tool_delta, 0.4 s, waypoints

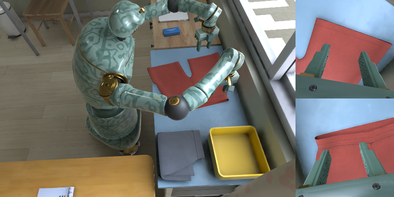R 287 798 554, -1 100 -1, -98 -1 -22, 50. L 260 797 851, -1 100 -1, 94 1 33, 50. Base. Camera 1695, -5 83 55, 100 6 0

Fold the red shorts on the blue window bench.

R497453547500500500500 L488579543499500521500 B500500500
